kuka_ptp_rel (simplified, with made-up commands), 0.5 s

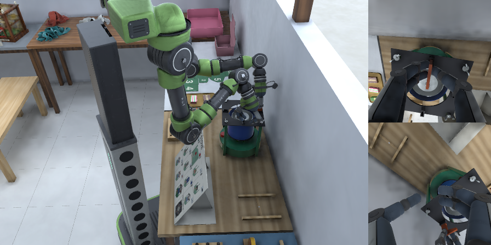R joints -17 2 113 -42 -106 -110, 470 -179 312, 0 0 -100, -37 93 0, 30, tips 0 -24 129, 12 23 131, -12 23 131. L joints -23 35 62 37 -93 88, 619 -75 288, 11 1 -99, -45 -89 -6, 1, tips 0 10 144, 12 -8 146, -12 -9 146. Torso joints 837. Base. Camera -277 -1128 1327, 31 70 -65, 90 -43 -4

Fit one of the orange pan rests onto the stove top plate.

R: GRIP(30.1)
L: PTP_REL {A1 0.01, A2 0.02, A3 -0.19, A4 0.00, A5 0.13, A6 -0.12}
L: GRIP(0.0)
